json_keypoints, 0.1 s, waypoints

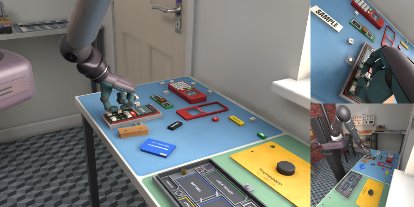R 420 -69 20, 0 0 -100, 89 -46 0, 2, tips 18 34 106, 18 57 108, 7 45 63, -10 42 57, -22 42 51. Base. Camera -260 -647 450, 76 51 -41, 56 -83 0
{"arm": {"points": [420.6, -69.6, 140.3, 410.8, -64.2, 20.3, 430.1, -74.1, 20.2], "thumb": [17.7, 34.1, 106.2], "index": [18.4, 56.8, 108.1], "middle": [6.5, 44.8, 62.8], "ring": [-9.8, 42.5, 56.5], "little": [-21.9, 41.6, 51.3]}, "base": [0.0, 0.0, 0.000]}

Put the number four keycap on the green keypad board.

{"arm": {"points": [420.3, -69.8, 138.6, 411.2, -64.4, 18.6, 429.6, -74.0, 18.6], "thumb": [18.2, 37.6, 104.2], "index": [19.1, 51.8, 105.6], "middle": [6.6, 44.8, 62.7], "ring": [-9.9, 41.8, 56.7], "little": [-21.3, 40.7, 52.1]}, "base": [-0.5, -0.4, 0.000]}
